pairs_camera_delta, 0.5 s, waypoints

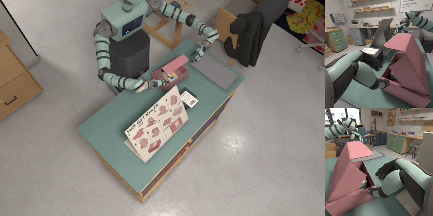R -23 -180 1512, 11 -26 96, 99 10 -8, 35, tips 13 16 104, 18 63 105, 3 63 105. L 210 -357 1615, -72 36 60, 1 -85 52, 35, tips 12 -16 105, 18 -63 105, 4 -63 105. Base. Camera 2239, 5 -46 -89

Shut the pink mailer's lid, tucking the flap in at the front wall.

R: position x=-10 y=+7 z=-7 rotation rx=-3.1 ry=-0.2 rz=+2.2 grip=+1 thumb thumb_x=+0 thumb_y=-1 thumb_z=+0 index index_x=+1 index_y=+0 index_z=+0 middle middle_x=+0 middle_y=+0 middle_z=+0 | L: position x=+12 y=-9 z=+2 rotation rx=+0.7 ry=+2.0 rz=-3.3 grip=+1 thumb thumb_x=+0 thumb_y=+0 thumb_z=+0 index index_x=+0 index_y=+0 index_z=+0 middle middle_x=+0 middle_y=+0 middle_z=+0 | base forward=+0 left=+0 turn_left=+0.0
